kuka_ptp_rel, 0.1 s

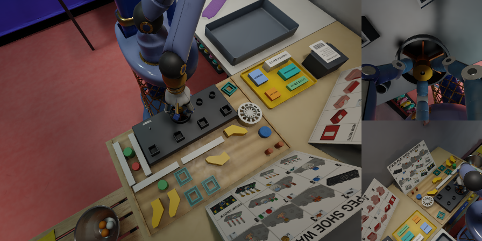R joints -58 36 -78 137 53 47 91, 369 -47 94, 4 0 -100, -86 -50 -3, 30, tips 0 -23 145, 20 12 146, -19 12 146. Torso joints 517. Base. Camera 670 -166 726, -37 14 -92, 48 87 -6

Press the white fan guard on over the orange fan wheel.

PTP_REL {A1 -0.61, A2 -0.26, A3 -0.68, A4 -0.16, A5 -0.68, A6 0.34, A7 0.11}
GRIP(32.1)
SET_index({index_x 1.0, index_y 0.4, index_z 0.2})
